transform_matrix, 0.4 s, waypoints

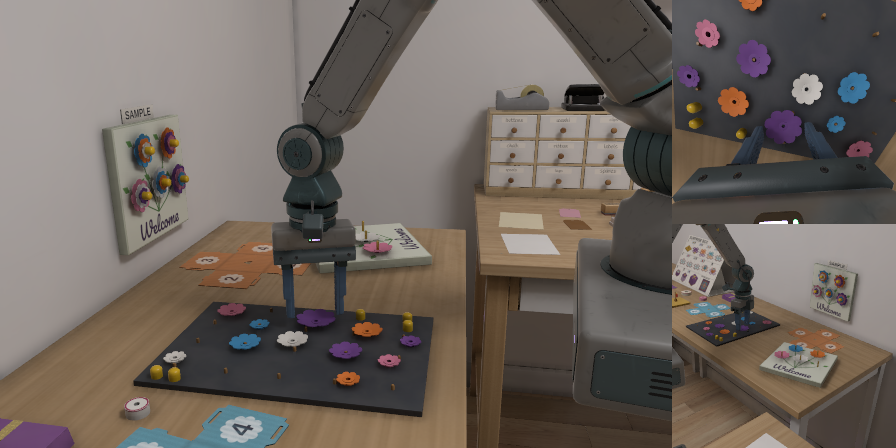R 512 143 836, 1 0 -100, 87 50 1, 58. Base. Camera 199 814 1175, 37 -89 -28, -93 -38 -2
matrix: -0.499 0.867 0.009 0.512 0.867 0.499 0.002 0.143 -0.003 0.009 -1.000 0.836; gripper: 0.058
base: 0.000 0.000 0.000

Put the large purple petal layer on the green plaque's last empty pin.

matrix: -0.499 0.867 0.010 0.512 0.867 0.499 0.003 0.144 -0.002 0.010 -1.000 0.823
